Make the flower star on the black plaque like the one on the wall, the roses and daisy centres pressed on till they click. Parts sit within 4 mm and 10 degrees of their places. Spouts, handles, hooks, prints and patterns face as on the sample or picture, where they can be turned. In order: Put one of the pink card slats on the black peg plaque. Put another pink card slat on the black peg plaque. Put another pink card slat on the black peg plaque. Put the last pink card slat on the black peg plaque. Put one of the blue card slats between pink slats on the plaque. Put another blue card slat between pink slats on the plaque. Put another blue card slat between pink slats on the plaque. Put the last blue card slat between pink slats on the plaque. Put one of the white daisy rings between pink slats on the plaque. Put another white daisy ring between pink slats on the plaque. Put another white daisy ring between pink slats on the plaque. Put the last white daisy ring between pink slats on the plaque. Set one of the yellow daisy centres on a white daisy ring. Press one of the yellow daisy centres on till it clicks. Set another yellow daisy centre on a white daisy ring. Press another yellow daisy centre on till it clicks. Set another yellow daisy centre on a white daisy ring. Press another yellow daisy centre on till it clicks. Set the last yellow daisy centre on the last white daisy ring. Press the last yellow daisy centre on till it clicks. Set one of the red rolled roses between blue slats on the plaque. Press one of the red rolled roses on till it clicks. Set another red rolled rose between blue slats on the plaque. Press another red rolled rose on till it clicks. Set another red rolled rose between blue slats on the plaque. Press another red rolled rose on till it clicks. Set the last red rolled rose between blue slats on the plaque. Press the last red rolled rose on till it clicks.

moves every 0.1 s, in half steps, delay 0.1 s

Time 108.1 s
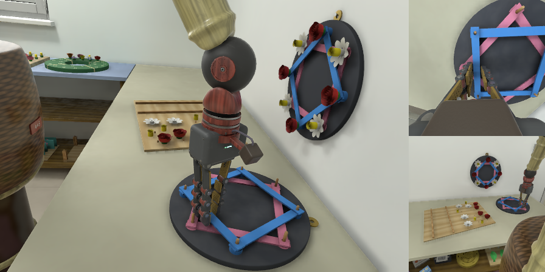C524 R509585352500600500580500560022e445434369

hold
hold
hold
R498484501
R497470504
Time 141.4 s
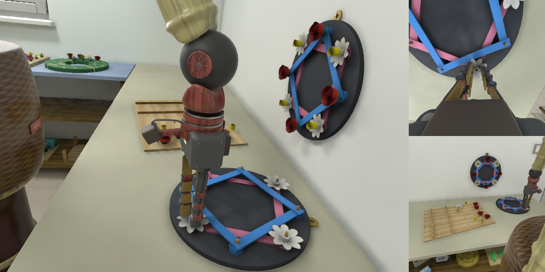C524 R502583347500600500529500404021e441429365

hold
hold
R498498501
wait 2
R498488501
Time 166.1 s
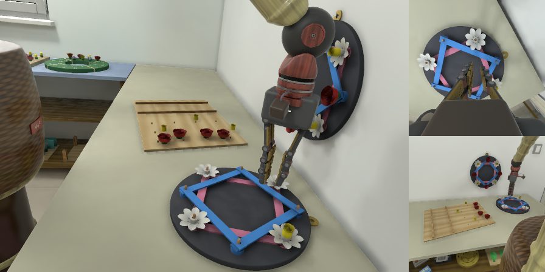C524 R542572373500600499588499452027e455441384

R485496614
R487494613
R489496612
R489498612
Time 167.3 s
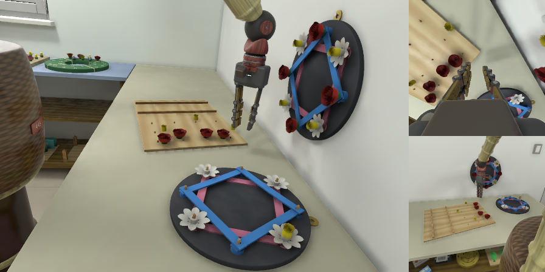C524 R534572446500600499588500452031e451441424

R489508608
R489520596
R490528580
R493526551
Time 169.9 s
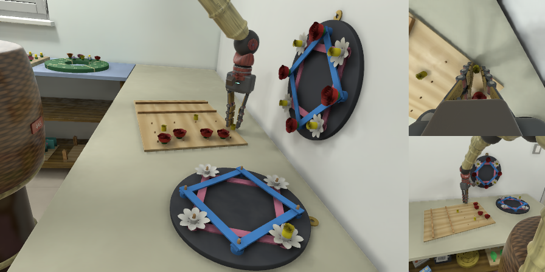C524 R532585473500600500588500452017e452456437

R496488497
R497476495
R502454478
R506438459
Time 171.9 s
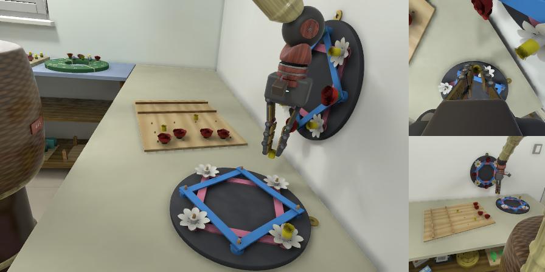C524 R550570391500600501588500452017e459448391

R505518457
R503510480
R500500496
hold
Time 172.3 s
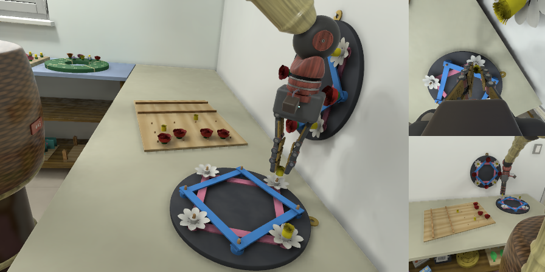C524 R552574383500600500588500452017e460452387

hold
hold
hold
hold
R497498504
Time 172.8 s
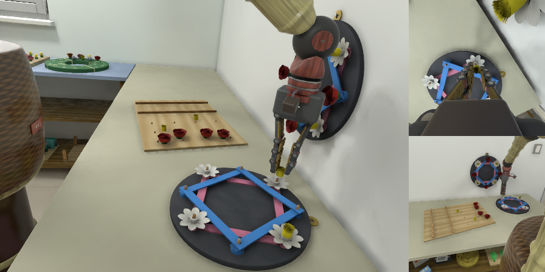C524 R552574383500600500588500452017e459452387

R496496505
R496496505
hold
hold
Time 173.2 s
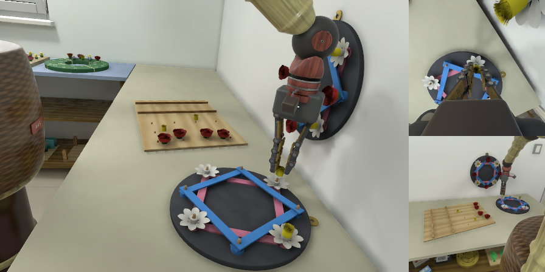C524 R551574383500600500588500452017e459452388

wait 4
R496502502
R495508503
R495516503
R496516502
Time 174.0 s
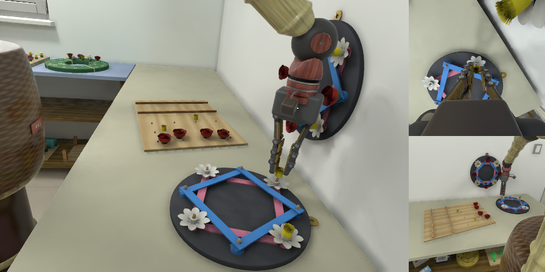C524 R551576384500600500588500452017e460453388

R498512501
R498502501
hold
hold
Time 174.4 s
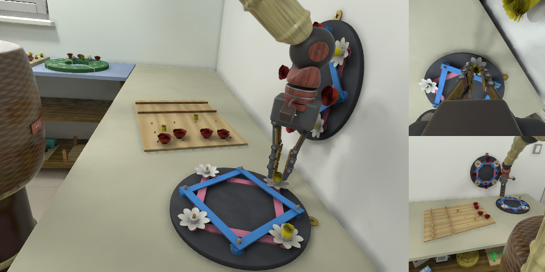C524 R551579384500600500588500452017e460454388

hold
R498498501
R498498501500500500510
R497496499500500500507
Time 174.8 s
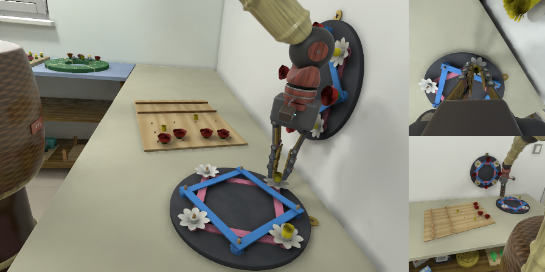C524 R551579384500600500588500452017e460455388

hold
hold
R496496502
hold
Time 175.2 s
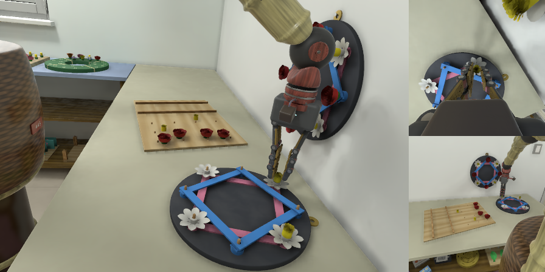C524 R551578384500600500588500452023e460455388

R496492502
R496486502
R496482502500500500489
R496482502
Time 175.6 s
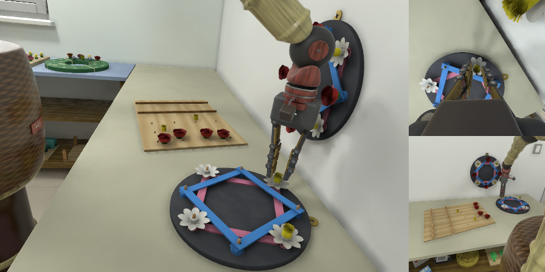C524 R551577384500600500588500452023e460453388

hold
R498492501
R496496502500500500495
hold
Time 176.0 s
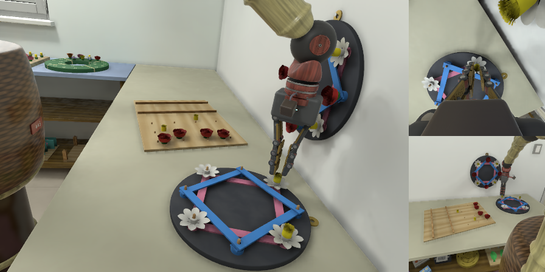C524 R551576384500600500588500452013e460453388

hold
hold
R497498499
R497506499
R497514499
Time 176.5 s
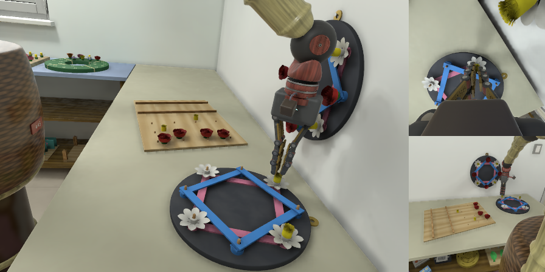C524 R551576384500600500588500452006e460453388

R496518502
R496522502
R496528502
R496534500
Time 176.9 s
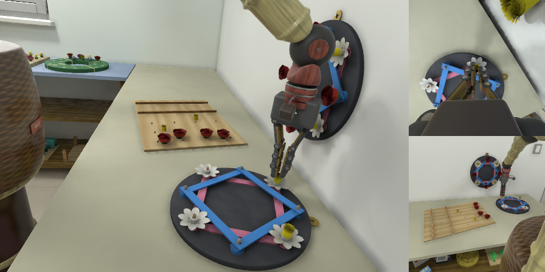C524 R551578384501600500588499452005e460455388

R494534501
hold
hold
R491524500
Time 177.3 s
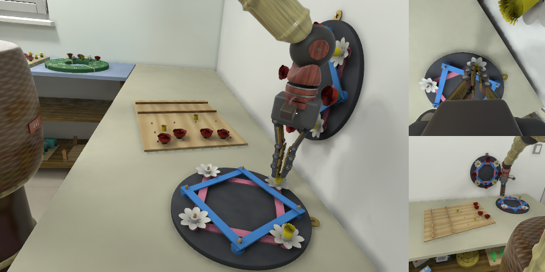C524 R552578384501600500588499452005e461457388

R489512501
R482490509
R468468521500500500525
R447460541
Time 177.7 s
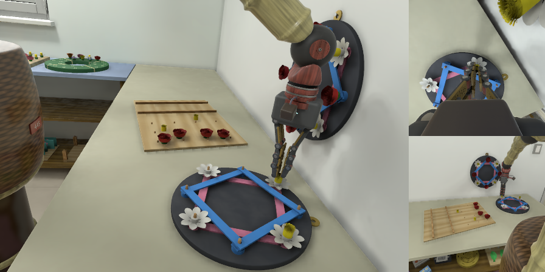C524 R550577385500600500588500452005e459451389

R428462560
R414482572
R415492576
R417498575
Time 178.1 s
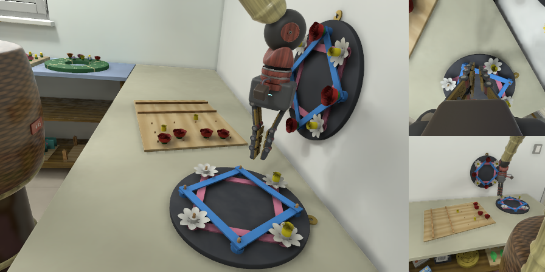C524 R535572398501600500588499452017e451435397

R416498573
R415498574
R415496574
R416496573
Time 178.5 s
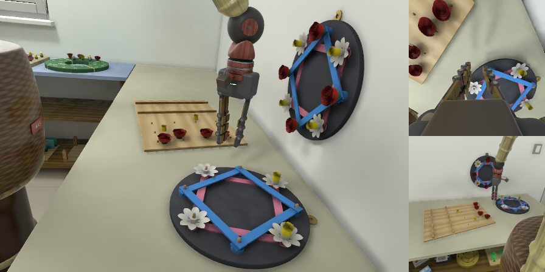C524 R517572414501600499588499452031e443425406

R416498573
R415498571
R415498571
R415496571
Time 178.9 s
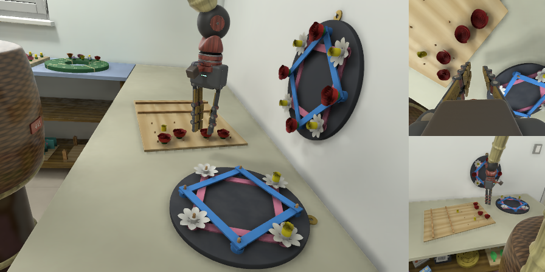C524 R499572429501600499588499452031e435418415

R415498571
R416502573
R417508570
R425520564
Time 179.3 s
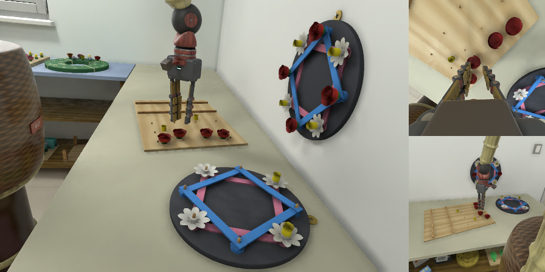C524 R481573445501600499588499452031e427415425

R437528553
R459528533
R481516515
R495506503
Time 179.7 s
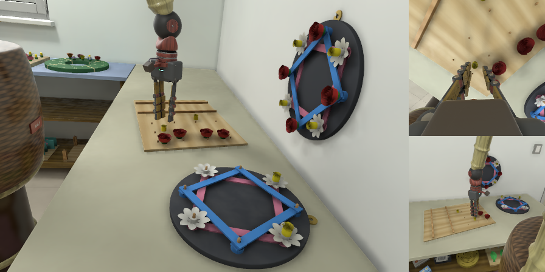C524 R470578455501600499588499452031e426417432

R497498499
hold
hold
hold
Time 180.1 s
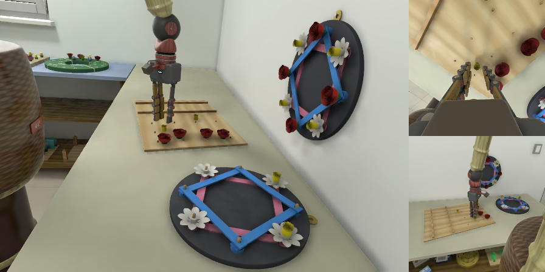C524 R470579455500600500588500452031e426417432

hold
R500498496
R502498495
hold
hold
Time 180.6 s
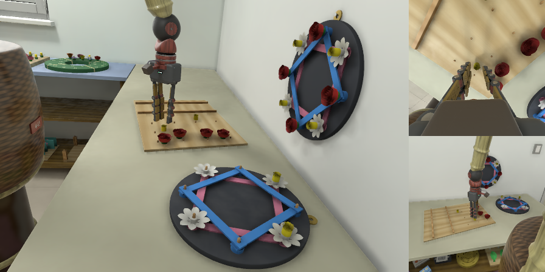C524 R470579455500600500588500452031e426417432

hold
R498504496
R501512497
R501522497
R501526497500500500482
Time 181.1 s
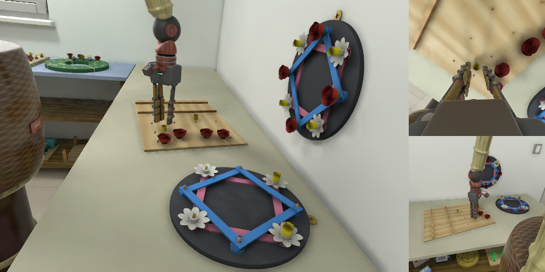C524 R470581455500600500588500452031e427420432

R498520496
R499508498
hold
hold
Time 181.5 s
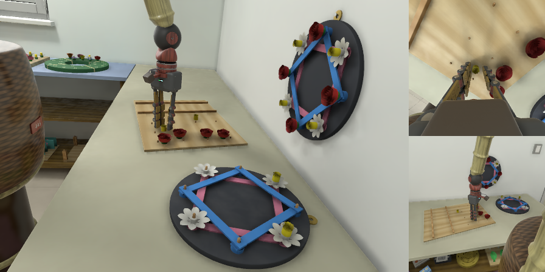C524 R471585455500600499588500452028e429422433

hold
hold
R499488498
R498474496
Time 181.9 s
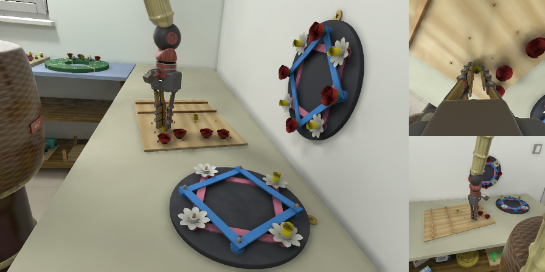C524 R470585455500600499588500452017e428422433

R499452494
R502438486
R510436459
R517450430
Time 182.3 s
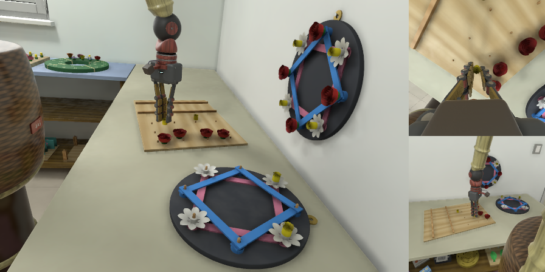C524 R471575453501600500588499452017e424413428

R524468408
R528484398
R528494395
R528496395
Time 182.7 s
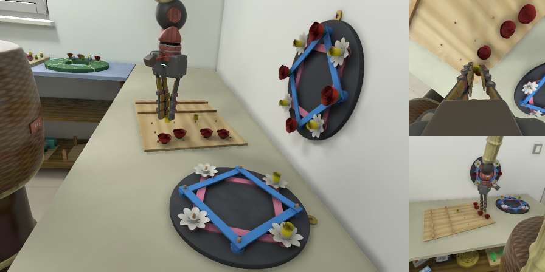C524 R477570433500600500588500452017e426410415

R527498396
R528498393
R528498393
R528496393
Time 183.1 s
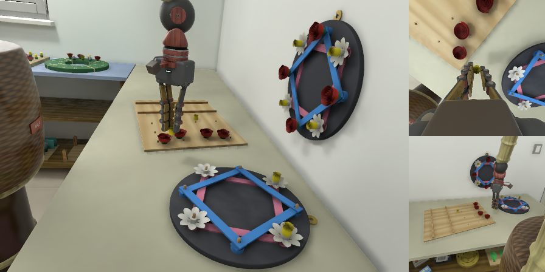C524 R483570411500600500588500452017e430411402

R528496393
R528498395
R528498395
R528498395
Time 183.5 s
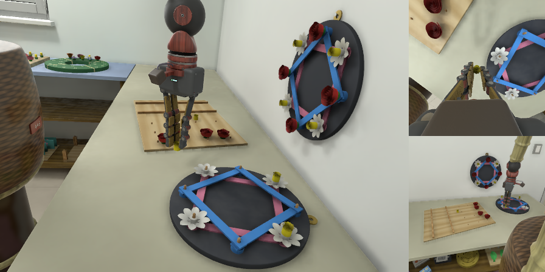C524 R489570392500600501588500452017e432412392

R528498395
R527498396
R527498396
R528502398
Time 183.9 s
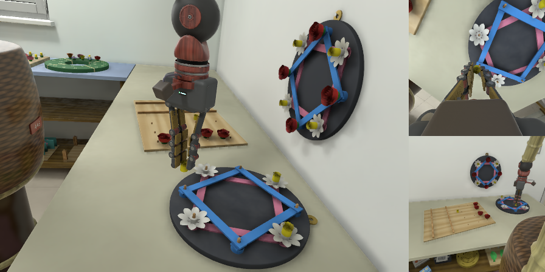C524 R496570367500600501588500452017e434417376

R525512410
R518520427
R513518455
R505512479
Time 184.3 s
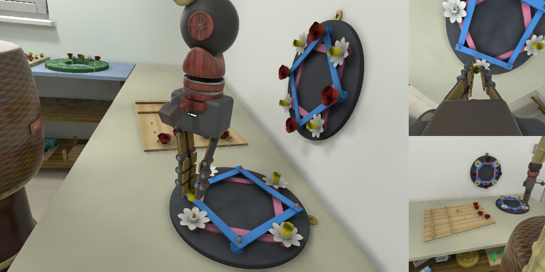C524 R501573348500600501588500452017e437423367

R500504496
hold
hold
hold
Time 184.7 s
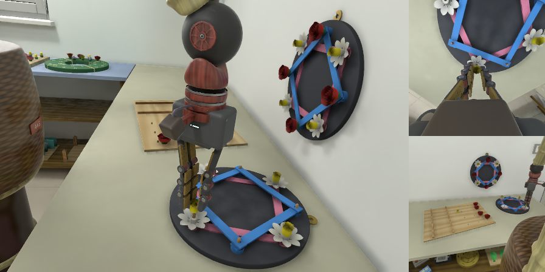C524 R502575347500600500588500452017e438424367

hold
R497496504
hold
R497496504
hold
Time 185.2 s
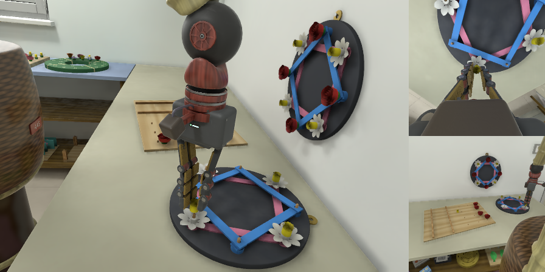C524 R502575347500600500588500452017e438424367

hold
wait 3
R498502501
R498508501
R498514501
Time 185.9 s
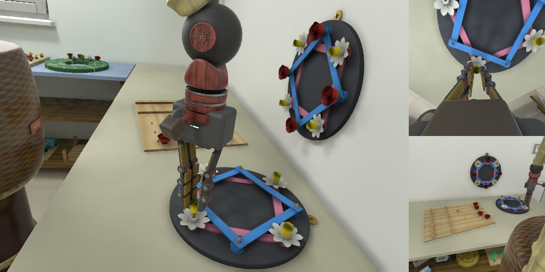C524 R502576347500600500588500452017e438425367

R498516501500500500500
R498512501
hold
hold
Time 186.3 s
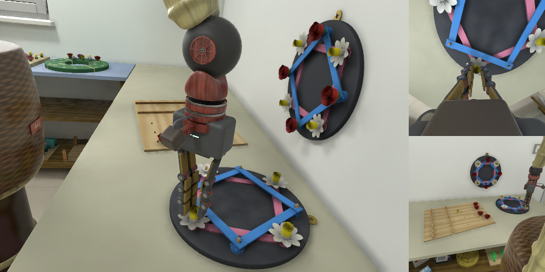C524 R502579347500600500588500452017e439427366

R496496502
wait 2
R498496501500500500510
R498496501500500500507
hold
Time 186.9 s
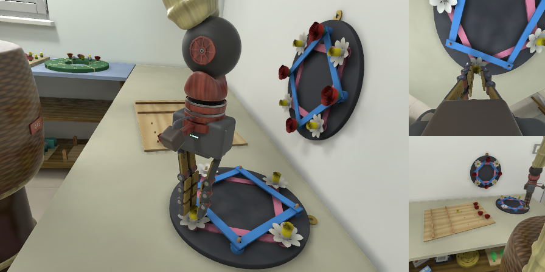C524 R502579347500600500588500452017e439427366

hold
hold
hold
R497494504
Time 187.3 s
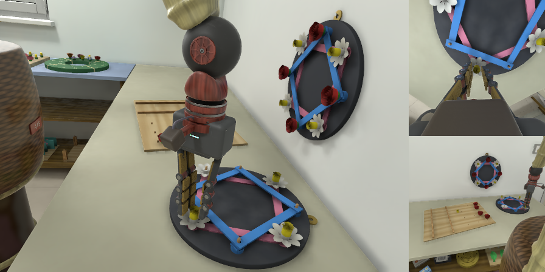C524 R502579347500600500588500452024e439427366

R497488504
R496482502500500500489
R498482501
R498486501
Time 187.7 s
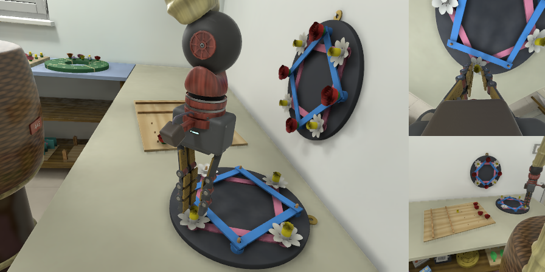C524 R502576347500600500588500452014e439425367

hold
R498494501
R498496501500500500495
hold
